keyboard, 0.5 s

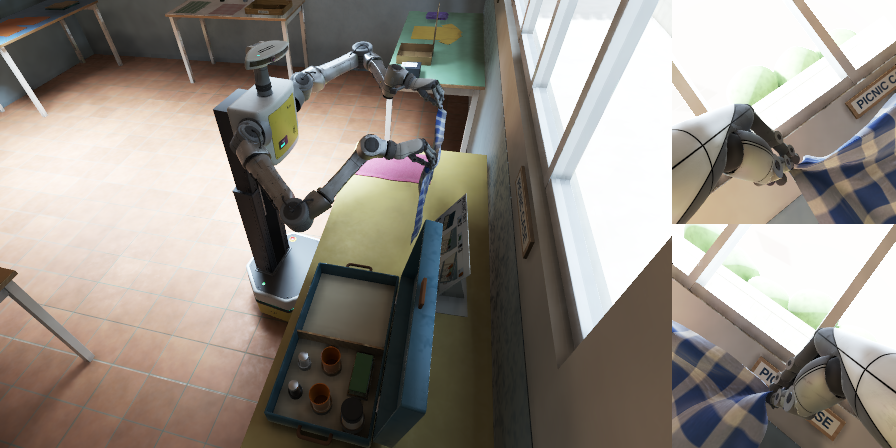R 291 830 1105, 64 77 0, 77 -64 0, 0, tips 17 42 135, 26 54 136, 6 53 136, -11 52 132. L 396 830 1504, 56 77 -32, -67 64 38, 0, tips 20 -57 131, 29 -61 138, 5 -42 129, -11 -51 132. Base. Camera 1326, -3 71 70, 100 5 0

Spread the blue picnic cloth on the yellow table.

R> d2 L> d3 w1
